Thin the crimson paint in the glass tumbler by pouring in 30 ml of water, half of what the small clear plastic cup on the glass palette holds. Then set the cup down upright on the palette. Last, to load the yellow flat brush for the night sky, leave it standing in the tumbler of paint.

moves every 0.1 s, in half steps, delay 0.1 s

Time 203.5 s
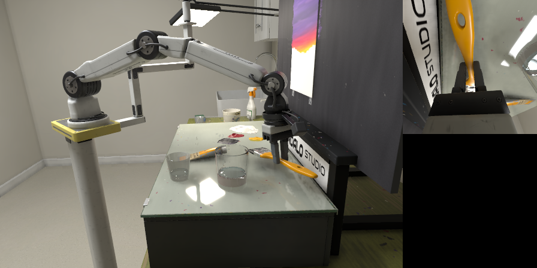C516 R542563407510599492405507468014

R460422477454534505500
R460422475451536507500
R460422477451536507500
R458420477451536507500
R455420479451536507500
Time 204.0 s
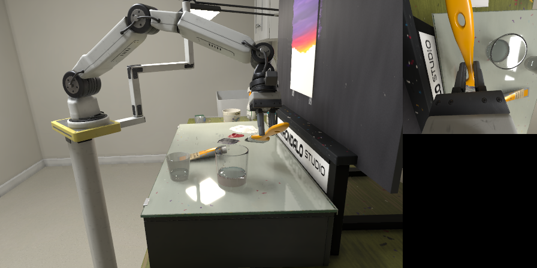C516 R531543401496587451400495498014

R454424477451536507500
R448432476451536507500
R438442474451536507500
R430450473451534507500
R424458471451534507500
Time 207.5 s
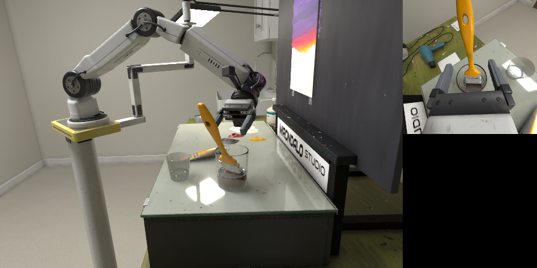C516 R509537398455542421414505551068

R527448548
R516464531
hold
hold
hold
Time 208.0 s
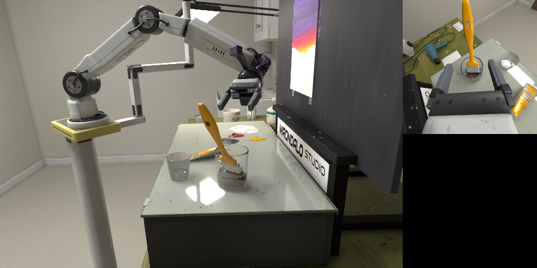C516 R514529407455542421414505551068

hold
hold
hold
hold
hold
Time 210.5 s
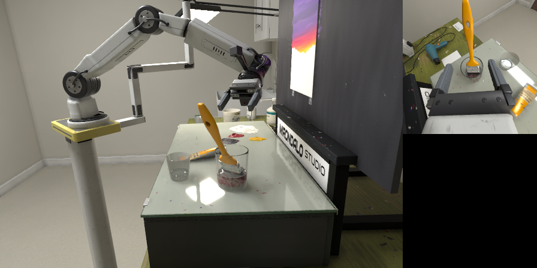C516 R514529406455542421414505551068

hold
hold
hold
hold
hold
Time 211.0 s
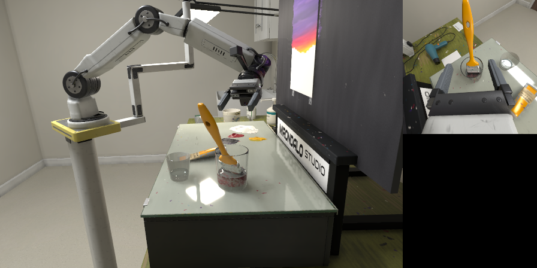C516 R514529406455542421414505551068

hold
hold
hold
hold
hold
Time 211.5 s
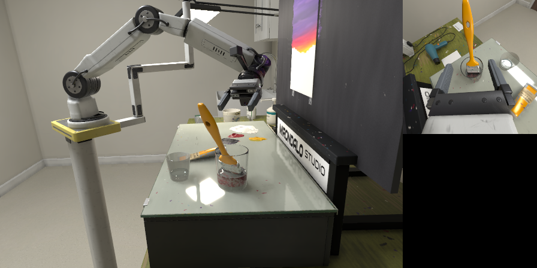C516 R514529406455542421414505551068

done
